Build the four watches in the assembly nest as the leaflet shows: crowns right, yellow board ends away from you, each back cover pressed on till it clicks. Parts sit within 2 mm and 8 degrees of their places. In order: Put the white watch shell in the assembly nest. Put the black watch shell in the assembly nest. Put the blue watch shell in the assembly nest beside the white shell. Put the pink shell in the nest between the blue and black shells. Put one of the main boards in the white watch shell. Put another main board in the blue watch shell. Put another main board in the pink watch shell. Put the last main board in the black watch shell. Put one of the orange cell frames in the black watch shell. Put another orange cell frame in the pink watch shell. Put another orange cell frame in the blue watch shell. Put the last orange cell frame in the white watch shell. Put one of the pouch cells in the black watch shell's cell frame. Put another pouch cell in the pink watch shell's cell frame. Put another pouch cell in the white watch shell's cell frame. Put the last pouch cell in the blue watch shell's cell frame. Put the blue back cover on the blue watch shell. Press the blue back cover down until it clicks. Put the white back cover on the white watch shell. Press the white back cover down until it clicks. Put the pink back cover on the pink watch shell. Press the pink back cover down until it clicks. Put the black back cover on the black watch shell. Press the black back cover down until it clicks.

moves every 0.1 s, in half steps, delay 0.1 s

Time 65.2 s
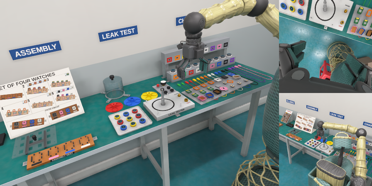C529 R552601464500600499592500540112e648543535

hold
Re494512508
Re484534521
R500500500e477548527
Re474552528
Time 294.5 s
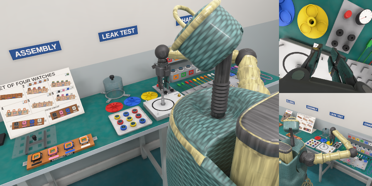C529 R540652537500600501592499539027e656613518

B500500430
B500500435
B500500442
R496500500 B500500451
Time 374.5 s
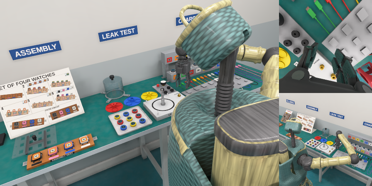C529 R561652538501600499579499439053e674608501

R496500500 B500500469
B500500481
R496500500 B500500492
R496500500
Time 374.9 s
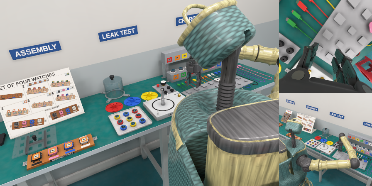C529 R572652537501600499575499434053e682608493

hold
hold
hold
R516498509500502500500
R536498523500504500500
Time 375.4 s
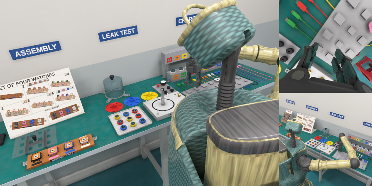C529 R572652537501600499575499434053e682608493

R562498539500508500500
R577498548500512500500
R586498554500512500500e543512469
R587500554500512500500e536516472
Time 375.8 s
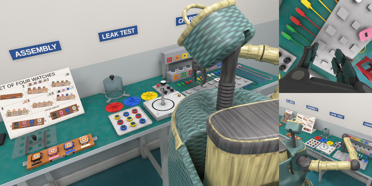C529 R586652546501600499570499429053e690609487

R587504556500512500500
R585504555501512498500
R587504554501512498500
R587506554503512499500
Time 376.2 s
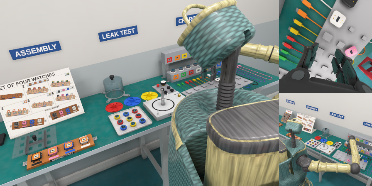C529 R608653560501600498563498422053e696611482

R587508554503512499500e522514481
R586508554501510498500
R586512554501510498500
R584512553501512498500
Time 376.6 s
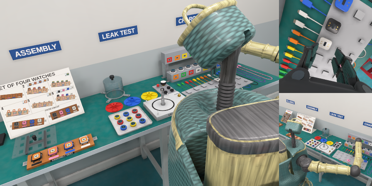C529 R625655570501600498557498418053e700613479

R584514553500512500500
R581514554502512501500
R576516549503510499500
R568514544501508498500e496510505
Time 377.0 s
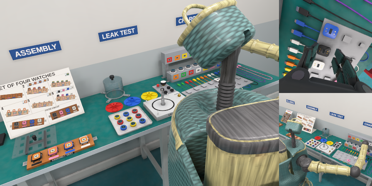C529 R646658583500600498549499413053e701614478

R547510532501506498500e495508506
R525506518501504498500e499508502
R508500506
hold
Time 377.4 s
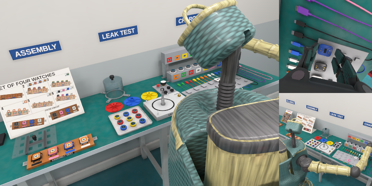C529 R653660587500600498546498411053e700615479

hold
R497498501
R496498500
R496506500
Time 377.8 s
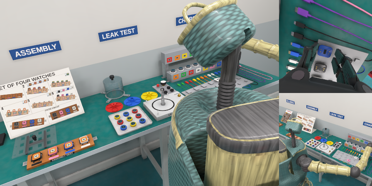C529 R653660588500600498546498411053e700615479

R497514501
R497518501
R497514501
R498508499
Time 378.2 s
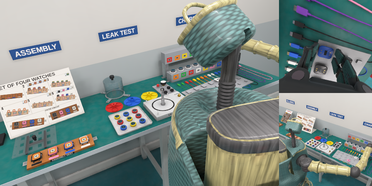C529 R653664588501600498546498411053e700616479

hold
hold
R498498499503500499489
hold
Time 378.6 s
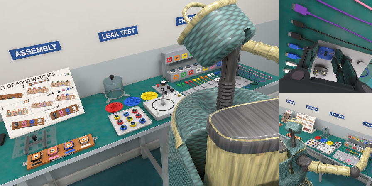C529 R652664588501600499546499411053e700616479

R500498500500500500500
hold
hold
R499498497
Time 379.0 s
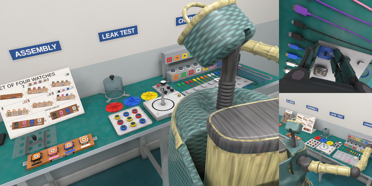C529 R653664588501600499546499411045e700616479

hold
hold
hold
R493486497
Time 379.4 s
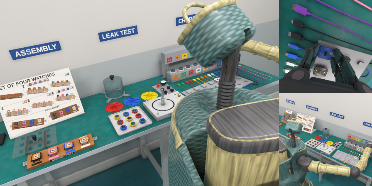C529 R653664588501600499546499411045e700616479

R482476492500502500500
R461476485500506500500
R438486477500508500500
R414488468500512500500
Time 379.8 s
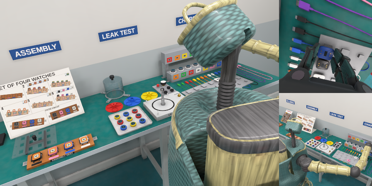C529 R645660585501600499543499410045e700615480

R395486460500514500500
R384484455500516500500e478494519
R381484453499516502500e471494526
R378476454497516501500e465490530
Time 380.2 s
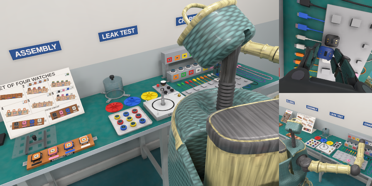C529 R621657576501600500532499405045e695613484

R380466455497516501500e459480532
R377474452499516502500e457484533
R379490452499516502500e454488534
R378500454499516502500e448492538
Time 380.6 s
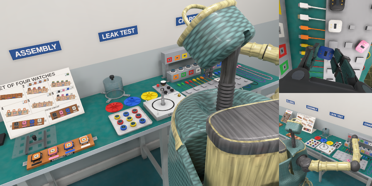C529 R591652565501600499519499402045e686609491

R378500454499516502500e440492541
R378500454500516500500e439490538
R379498452500518500500e432490540
R380498455499518502500e427492540
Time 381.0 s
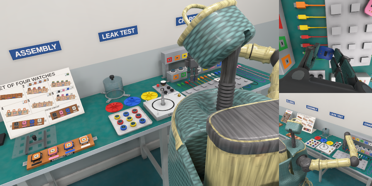C529 R568652556501600499507499400045e672607500

R378498454499516502500
R379498452499516502500
R381496453500516500500
R381496453500516500500e409488532
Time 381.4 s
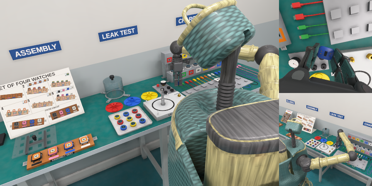C529 R539652545501600499493499400045e654603508

R379498452499516502500e406494530
R383500454499516502500e405494526
R390500457502514501500e408490520
R404500464502512501500e417492515
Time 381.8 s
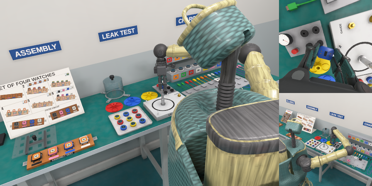C529 R517652537501600499483499401045e633601513

R424500470499510502500
R450500480499508502500
R470500489
hold
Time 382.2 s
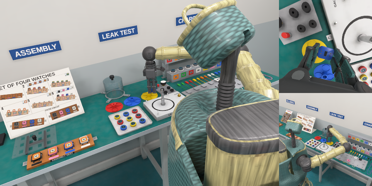C529 R504652532501600498477499403045e622600515

hold
hold
hold
R498500499
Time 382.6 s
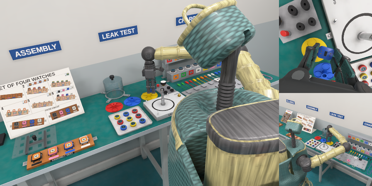C529 R504652532500600498478498403045e622600515

R500500500500502500500
R500500500 B500500502
B500500510
B500500521
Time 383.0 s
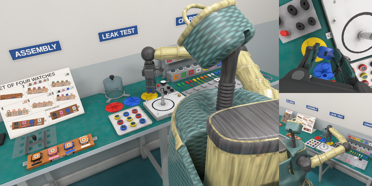C529 R502652531500600498478498403045e620600516

R496500498 B500500533
B500500544
R496498498501498498500 B500500554
B500500562
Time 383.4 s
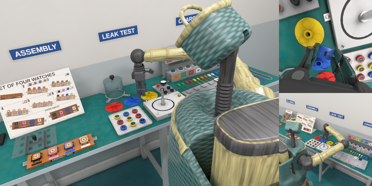C529 R481652523501600498491498400045e600600523

R496500498 B500500568
B500500573
B500500577
R499500497 B500500579
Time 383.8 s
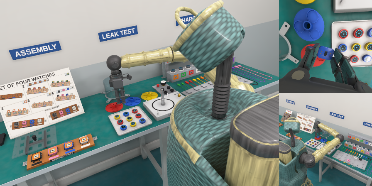C529 R447652503501600499513499401045e564600528

B500500578
B500500577
R500500500499500502500 B500500573
B500500567
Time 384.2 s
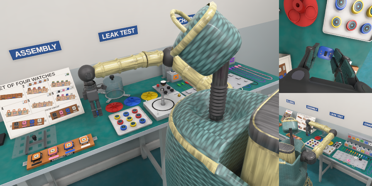C529 R415652471501600499538499407045e525600526

B500500560
B500500551
R502498501 B500500542
B500500531
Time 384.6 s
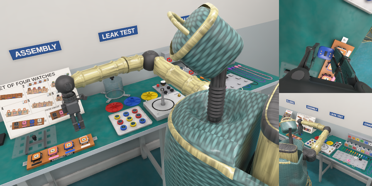C529 R402652451501600499550499413045e500600519

B500500520
R501500503 B500500509
R503500503
hold
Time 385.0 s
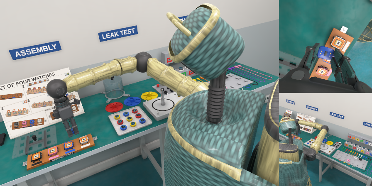C529 R399652446501600499553499415045e495600518

hold
hold
R486520467500512500500
R475538438500522500500
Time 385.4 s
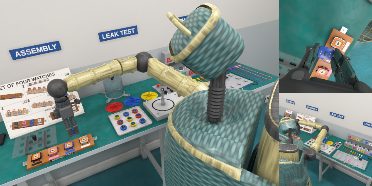C529 R398653444501600498550498413045e493600516

R475542438503520499500
R485528460500514500500
R494514484499508502500
R498506495
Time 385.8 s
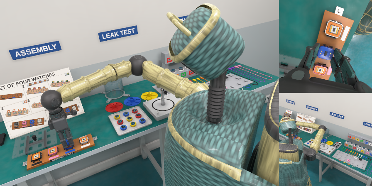C529 R395660435501600499539499408045e486602511

hold
R499498497
R499500497
R499504497
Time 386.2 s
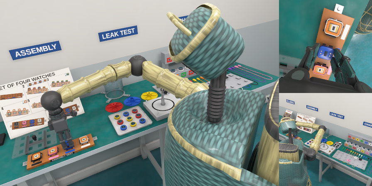C529 R394660434501600499540499408045e486602511

R499508497
R499508497
R500506500
hold
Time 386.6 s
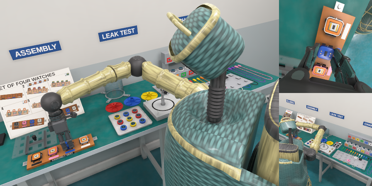C529 R394662434501600499540499408045e486603510

hold
hold
R500500500500500500510
R500500500500500500506
hold
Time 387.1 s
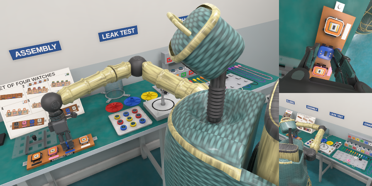C529 R394662434501600499540499408054e486603511

hold
hold
hold
R501490498
R501482498
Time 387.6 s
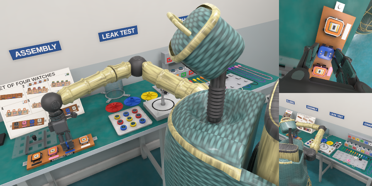C529 R394660434501600499540499408052e486602511

R502484501
R503494503
hold
R501500498
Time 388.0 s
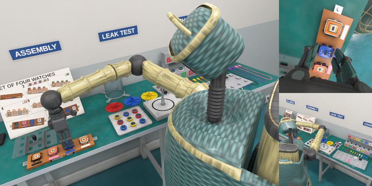C529 R395659435501600499540499408052e487601511

R499500497500500500465
hold
R502500501
R502500501
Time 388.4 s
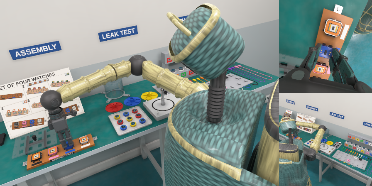C529 R395659434501600499540499408017e486601511

hold
hold
hold
R500504500
R500508500e497512501
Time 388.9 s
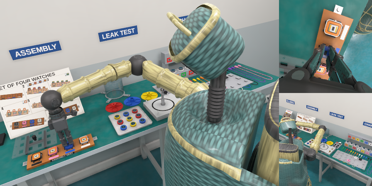C529 R395659434501600499540499408017e487601511

R501512498
R501512498
R500516500
R499522497
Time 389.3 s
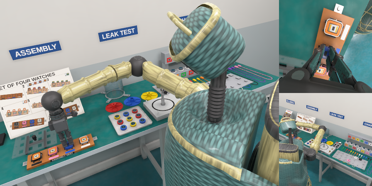C529 R395660434501600499540499408017e486603511

R499526497
R499526497
R499528497
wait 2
R499504497
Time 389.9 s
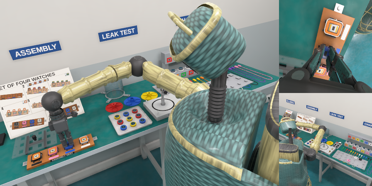C529 R395661434500600500540499408017e486603511

R502482501499498497500
R509476510498492499500
R520478524500486500530
R533476543500476500500
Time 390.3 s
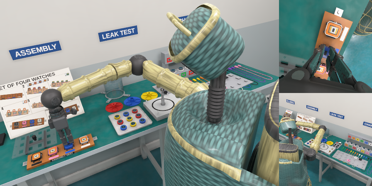C529 R397657437501600499545499411017e489601513

R543468556500468500500e553496543
R547474561500464500500e555502544
R547490561500464500500e558508546
R545500562501464498500e557510543
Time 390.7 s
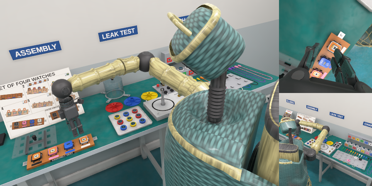C529 R406652449501600499566499425047e501601522

R547500562501464498500e558514541
R547498561500462500500
R547498561500462500500
R549496561501464498500
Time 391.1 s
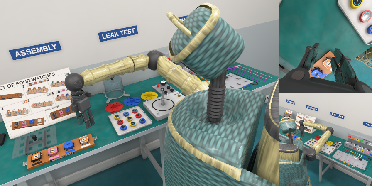C529 R417652463500600499584499446047e514603531

R547496561501464498500
R545494562501464498500e561512530
R547496562501462498500e560514527
R547498562501462498500e563512526
